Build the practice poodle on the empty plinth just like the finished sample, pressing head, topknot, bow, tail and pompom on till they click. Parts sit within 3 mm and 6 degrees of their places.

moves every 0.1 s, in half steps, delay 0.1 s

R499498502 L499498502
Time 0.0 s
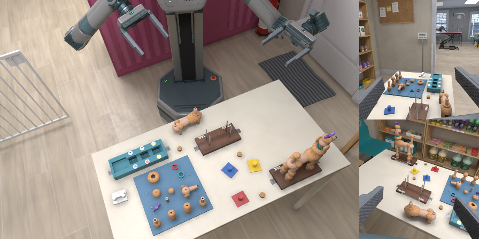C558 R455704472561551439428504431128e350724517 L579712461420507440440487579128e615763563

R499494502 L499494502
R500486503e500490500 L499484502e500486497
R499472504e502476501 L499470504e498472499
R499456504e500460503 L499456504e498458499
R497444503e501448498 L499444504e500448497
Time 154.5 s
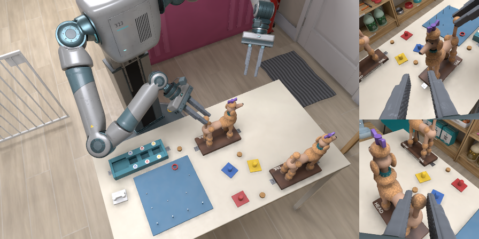C558 R509747404571564471462500407026e402738374 L556731448480568430404500527032e564705578

hold
hold
hold
R497502500
R497508500
R497512500
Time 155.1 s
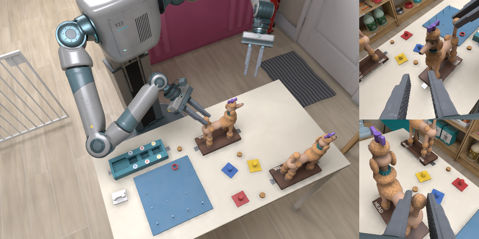C558 R509748404571564471462500407026e401739375 L556731448480568430404500527032e564705578

R497514500
R497514500
hold
hold
R497506500
R497500500
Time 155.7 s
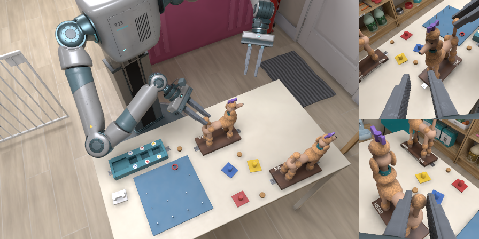C558 R509749404572563471462500407026e400740375 L556731449480568430404500527032e564706578

R497498500
R497498500500500503516
hold
hold
hold
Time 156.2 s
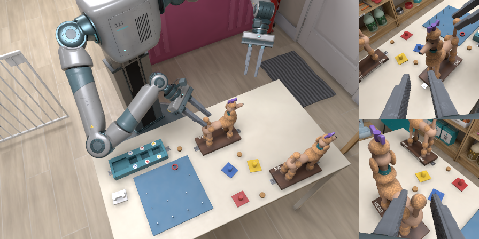C558 R509749404571564471462499407042e401739375 L556731448480568430404500527032e564705578

hold
hold
R495480503502500504500e516480490
R492458503503500508503e533466483
R490432505505500512500e551446478
R490414505507500514525e560418465
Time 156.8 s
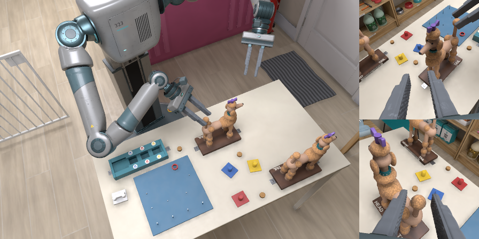C558 R508747404570566471462499407043e403737374 L556731448480568430404500527032e564705578

R490398505505500512500e557374446
R489388504503500508524e547340437
R489390504e533332441
R489400504502500501508e521358457
R490424502
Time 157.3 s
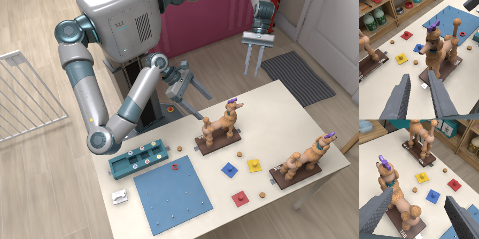C558 R507725405564572473462499407094e414710363 L556731448480568430404500527032e564705578

R493448502
hold
R497488500
R497496500
hold
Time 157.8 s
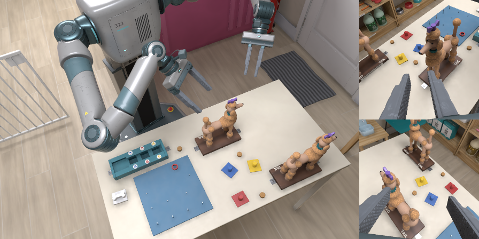C558 R506715405564572474462500407102e416698360 L556731448480568430404500527032e564705578

hold
hold
hold
hold
hold
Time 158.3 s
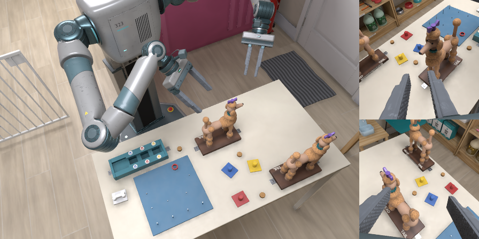C558 R506714405564572474462500407102e416698360 L556731448480568430404500527032e564705578

hold
hold
hold
hold
hold
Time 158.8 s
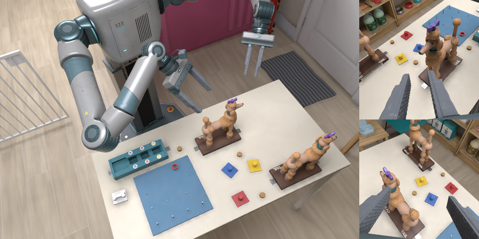C558 R506715405564572474462500407102e416698360 L556731448480568430404500527032e564705578

done
